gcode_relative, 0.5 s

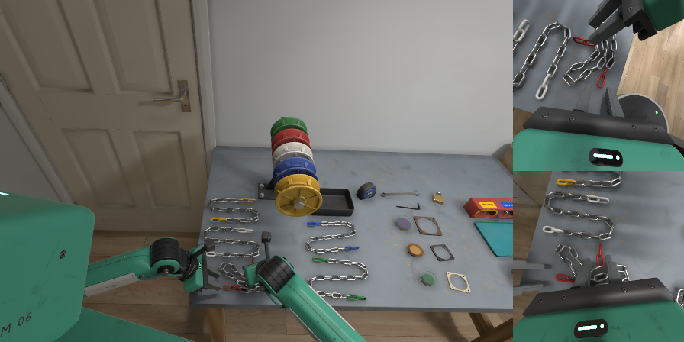R 519 -115 802, 47 32 -82, 55 -83 -1, 28. L 446 -13 800, 23 -53 -82, -91 -42 1, 28. Base. Camera 77 -187 1636, 71 15 -69, 25 -97 5

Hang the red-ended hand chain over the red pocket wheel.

T1 G91 G1 X28.9 Y15.7 Z-21.7 A-0.5 B0.2 C0.0 S27.9
T2 G91 G1 X2.5 Y-24.3 Z-20.8
